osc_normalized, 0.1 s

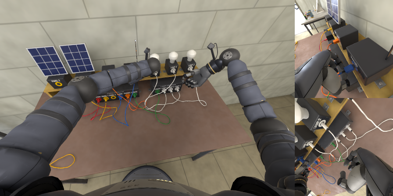R 565 -182 231, -17 95 -26, 28 -20 -94, 7, tips 18 31 106, 18 63 108, 6 44 74, -10 41 66, -21 39 59. L 651 87 153, 40 4 -92, 9 -100 -1, 4, tips 18 -33 107, 18 -59 108, 7 -45 63, -10 -44 55, -22 -42 50. Base. Head 0 53. Camera 124 -1 656, 61 0 -80, 0 -100 0

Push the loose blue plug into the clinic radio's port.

[0.000, 0.000, 0.000, 0.000, 0.000, 0.000, 0.85, 0.000, 0.000, 0.000, 0.000, 0.000, 0.000, 0.000, 0.000, 0.000, 0.000, 0.000, 0.000, 0.000, 0.000, 0.000, 0.001, -0.001, 0.002, 0.000, 0.004, -0.002, 1.00, -0.003, -0.012, -0.009, 0.002, 0.014, -0.008, 0.000, 0.000, 0.000, 0.001, 0.008, 0.002, 0.000, 0.000, 0.000, 0.000, 0.000, 0.000, 0.000, 0.000]
